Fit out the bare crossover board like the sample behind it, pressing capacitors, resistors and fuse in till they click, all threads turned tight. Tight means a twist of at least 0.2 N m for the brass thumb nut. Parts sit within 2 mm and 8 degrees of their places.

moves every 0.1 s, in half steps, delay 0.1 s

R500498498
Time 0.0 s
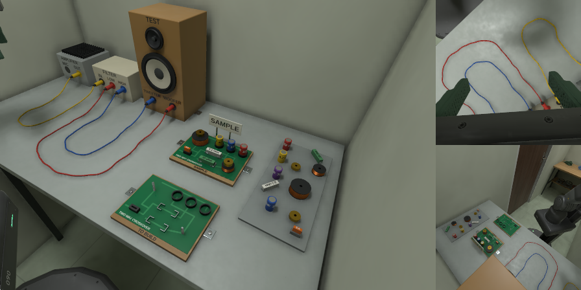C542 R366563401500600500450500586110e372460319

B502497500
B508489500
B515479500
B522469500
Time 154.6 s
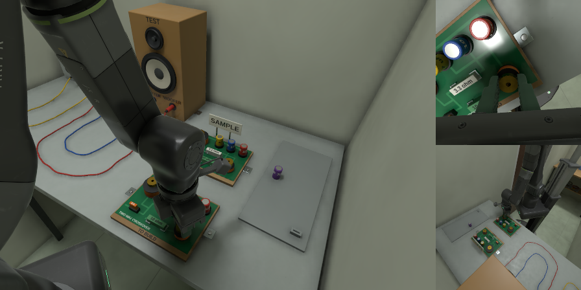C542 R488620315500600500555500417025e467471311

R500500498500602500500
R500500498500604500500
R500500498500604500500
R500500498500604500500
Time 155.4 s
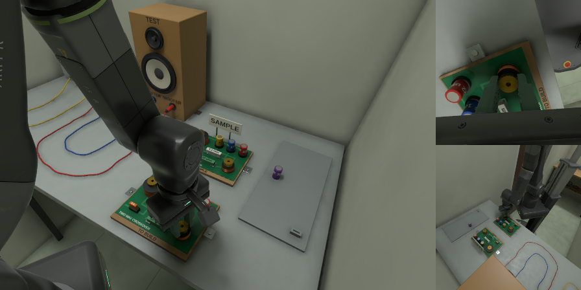C542 R488620315500600500423500436025e467471311

R500500500500604500500
R500500500500604500500
R500500500500604500500
R500500498500604500500
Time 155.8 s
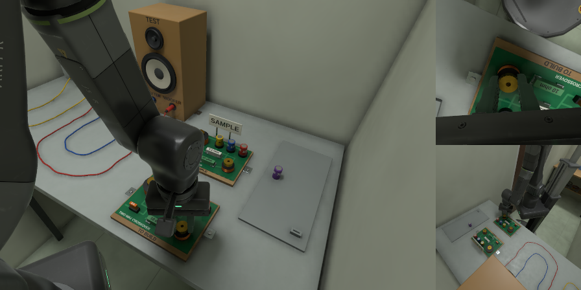C542 R488620315500600500400500508025e467471312

R500500498500606500500
R500500498500606500500
R502500498500604500500
R502500498500604500500
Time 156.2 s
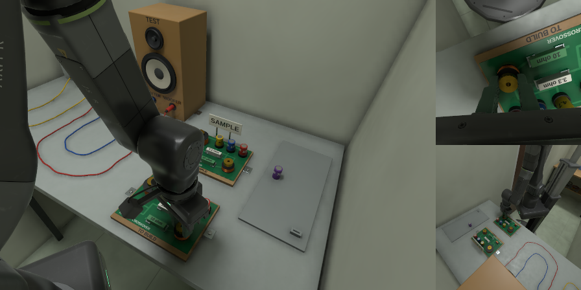C542 R488620315500600500435500576025e467471312

R502500498500604500500
R502500498500604500500
R502500498500604500500
R500500498500600498500
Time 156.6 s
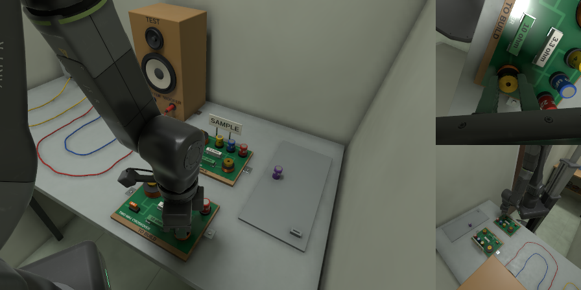C542 R488620315500600500505500600025e467471312

R500500498500492500500
hold
hold
hold
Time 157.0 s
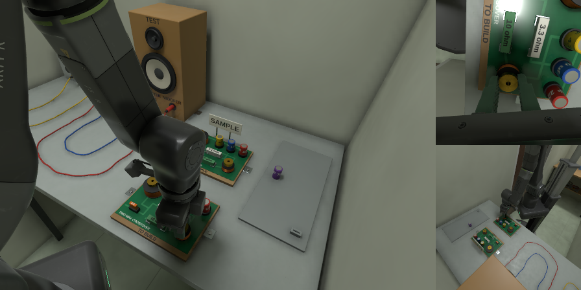C542 R488620315499600500522500598025e468471311

hold
R498500500500538500500
R498500500500578500500
R500500500500592500500
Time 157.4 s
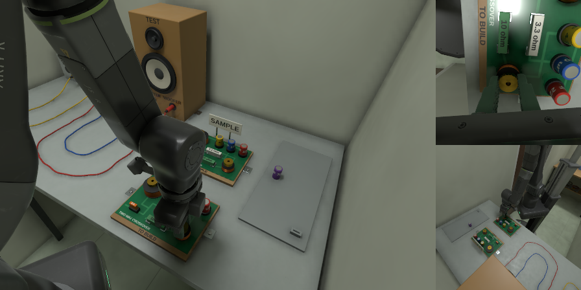C542 R488620315499600500538500592025e468471312

R500500498500582500500
R500498498500550500500
hold
hold
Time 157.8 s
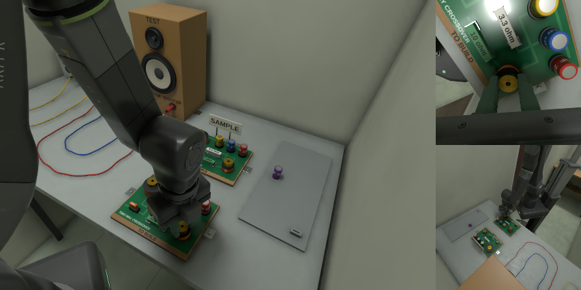C542 R488620315499600500576501565025e468471311

hold
R500498500500502500510
R500498500500502500509
hold
hold
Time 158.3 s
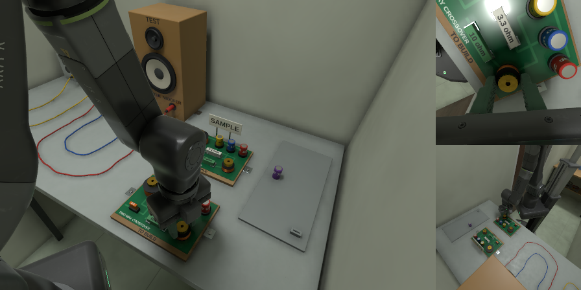C542 R488620315499600500576501565034e468471311

R498494498
R498484498
R500466498500500498540
R500444498500500500540
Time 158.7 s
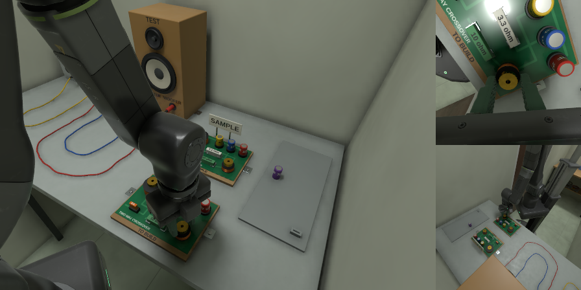C542 R488618315499600500576501565034e467470310

R498426500500500500540
R495416505500500500540
R487416513500500500540
R477422528500500500539
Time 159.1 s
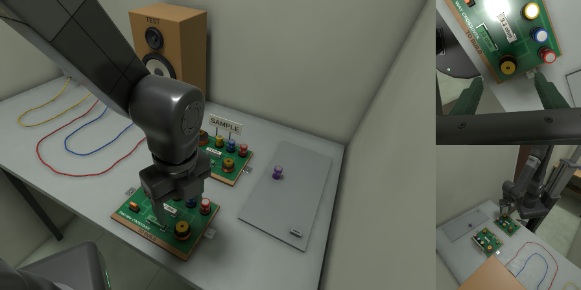C542 R487602316500600500576500565074e457461293

R466436542
R457452554
R451464563
R448470566
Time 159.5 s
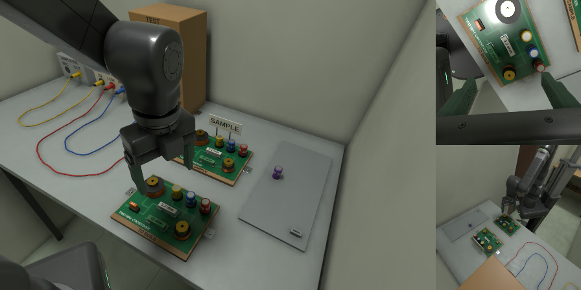C542 R478588327500600500576500565110e445457280

R449476564
R452478559
R463482547
R475488531
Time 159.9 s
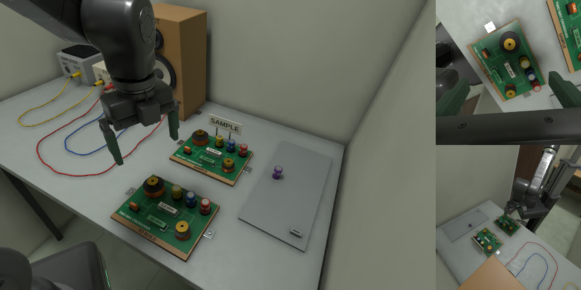C542 R469584339500600500576500565110e443457281

R486494517
hold
hold
hold
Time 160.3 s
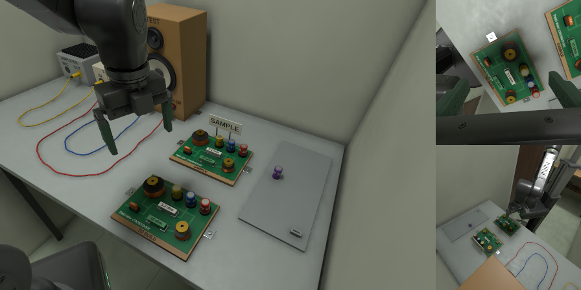C542 R466582342500600500576500565110e442457282

hold
hold
R502500498
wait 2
R500500498
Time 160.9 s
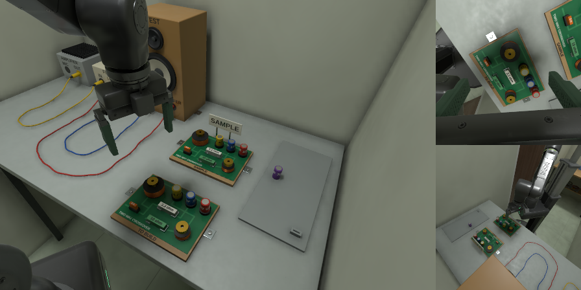C542 R466583342500600500576500565110e442457282

hold
hold
hold
hold
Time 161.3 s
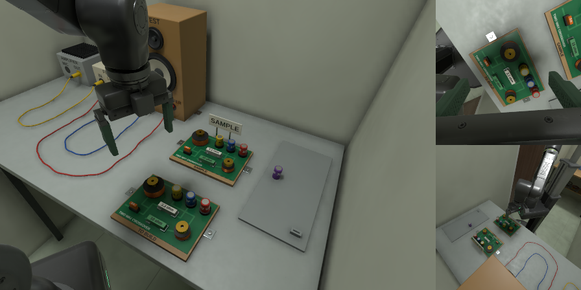C542 R466583342500600500576500565110e442457282

hold
hold
hold
hold
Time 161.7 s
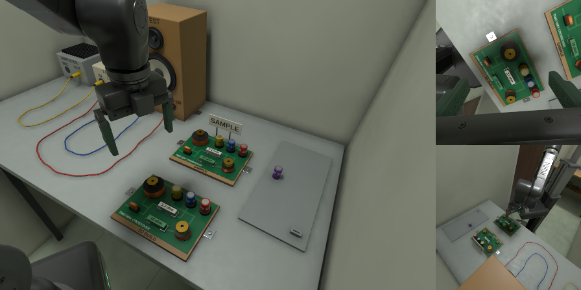C542 R466583342500600500576500565110e442457282

done
